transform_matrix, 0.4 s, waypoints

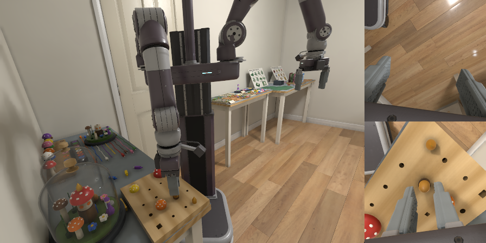R 470 -60 845, 0 1 -100, 100 5 0, 27. L 68 547 1057, 0 0 -100, 0 100 0, 94. Base. Camera 879 25 1199, -94 -10 -32, -8 99 -8
right matrix: -0.049 0.999 -0.005 0.470 0.999 0.049 0.006 -0.060 0.007 -0.005 -1.000 0.845; gripper: 0.027
left matrix: -1.000 0.000 -0.001 0.068 0.000 1.000 -0.002 0.547 0.001 -0.002 -1.000 1.057; gripper: 0.094
base: 0.000 0.000 0.000

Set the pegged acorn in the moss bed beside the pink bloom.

right matrix: -0.045 0.999 -0.003 0.468 0.999 0.045 0.008 -0.060 0.008 -0.003 -1.000 0.814
left matrix: -1.000 0.000 0.000 0.068 0.000 1.000 -0.001 0.547 0.000 -0.001 -1.000 1.057
